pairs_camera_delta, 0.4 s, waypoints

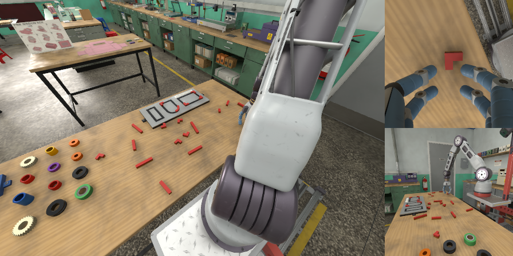R 290 -12 741, -3 69 73, 16 72 -68, 35, tips 18 -25 146, 18 26 146, -18 25 146, -18 -26 146. Base. Head -36 47. Camera 574, 0 -68 -74

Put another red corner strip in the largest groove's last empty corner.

position x=-1 y=+13 z=+12 grip=-12 thumb thumb_x=+0 thumb_y=+6 thumb_z=+0 index index_x=+0 index_y=-6 index_z=+0 middle middle_x=+0 middle_y=-6 middle_z=+0 ring ring_x=+0 ring_y=+6 ring_z=+0 | base forward=+0 left=+0 turn_left=+0.0 | head pan=+0.1 tilt=+0.0
